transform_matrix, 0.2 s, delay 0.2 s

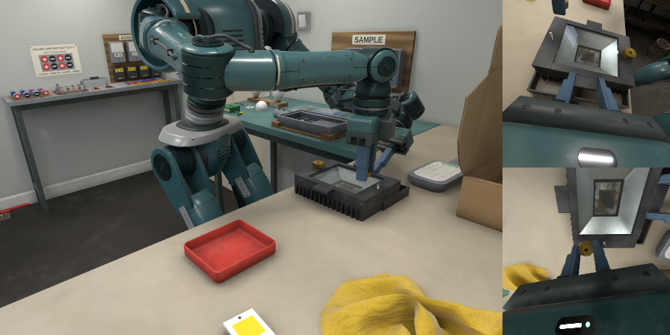R 516 -137 96, 0 -1 -100, 2 100 -1, 24. L 474 2 51, -19 -80 -57, -97 23 0, 39. Base. Camera 727 -794 375, -56 74 -37, 80 59 -3
right matrix: -1.000 0.016 0.004 0.516 0.016 1.000 -0.007 -0.137 -0.004 -0.007 -1.000 0.096; gripper: 0.024
left matrix: -0.135 -0.972 -0.191 0.474 -0.556 0.234 -0.797 0.002 0.820 -0.001 -0.572 0.051; gripper: 0.039
base: 0.000 0.000 0.000

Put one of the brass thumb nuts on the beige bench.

right matrix: -0.591 0.807 0.000 0.483 0.807 0.591 -0.008 -0.208 -0.007 -0.005 -1.000 0.094; gripper: 0.001
left matrix: -0.133 -0.974 -0.185 0.475 -0.558 0.228 -0.798 0.001 0.819 -0.003 -0.574 0.051; gripper: 0.000
